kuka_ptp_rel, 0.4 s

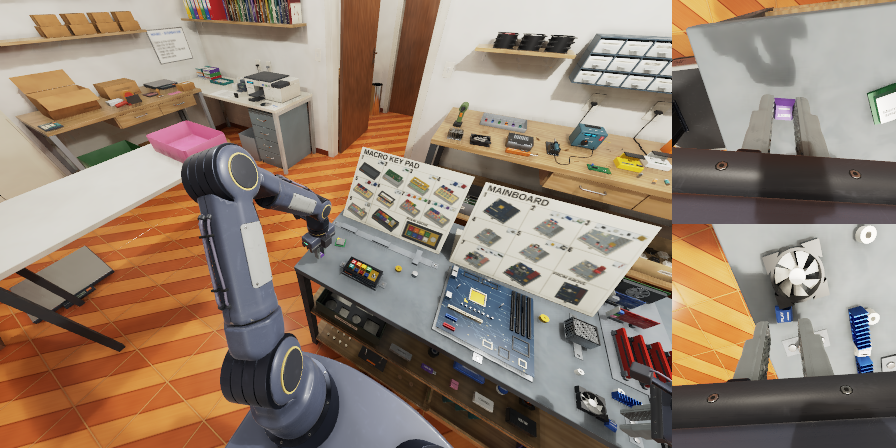R joints 6 31 -44 96 9 46 54, 387 -486 56, 1 0 -100, 97 -22 0, 24. L joints 21 30 5 104 -31 45 -97, 439 339 40, 0 0 -100, 98 -20 0, 17. Torso joints 539. Base. Camera 43 41 695, 60 35 -72, 50 -86 0

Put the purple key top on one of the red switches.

L: PTP_REL {A1 -10.25, A2 -3.34, A3 -3.93, A4 1.03, A5 3.79, A6 3.56, A7 29.64}
L: GRIP(0.0)
